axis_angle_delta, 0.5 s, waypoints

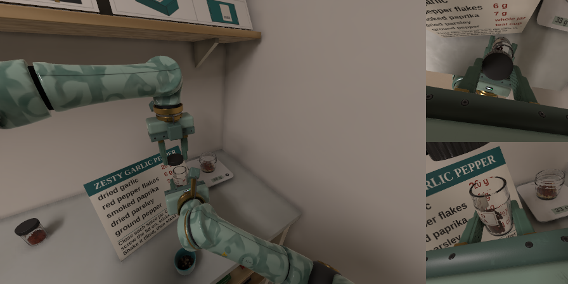R 564 50 156, 94 27 -23, 28 -96 0, 42. L 548 55 259, 0 1 -100, 37 -93 -1, 46. Base. Camera 170 -11 509, 87 -10 -48, -12 -99 0

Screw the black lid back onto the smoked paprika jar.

right position: 0.0 0.1 0.0; rotation: 0.03 0.99 -0.13 0.2; gripper: 3.3
left position: 0.7 -1.2 -3.0; rotation: -0.40 -0.91 -0.05 0.5; gripper: 3.6
base: 0.0 0.0 0.0
